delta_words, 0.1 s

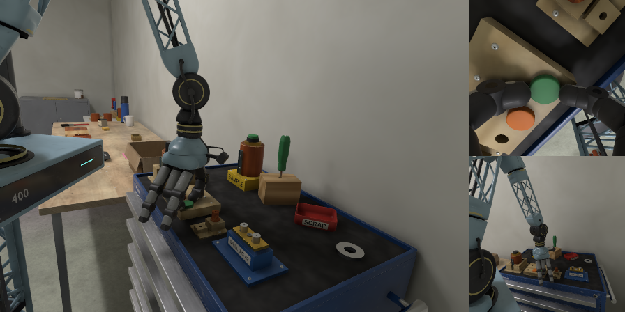R -100 311 632, -2 100 -3, -43 -4 -90, 27, tips 0 -28 157, 30 114 165, 0 22 160, -30 114 166. Camera 339, 2 27 96, 100 -7 0

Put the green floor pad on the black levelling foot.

R up 4 tipaway 0 close 16t500503499i500498501m500496499r500499501
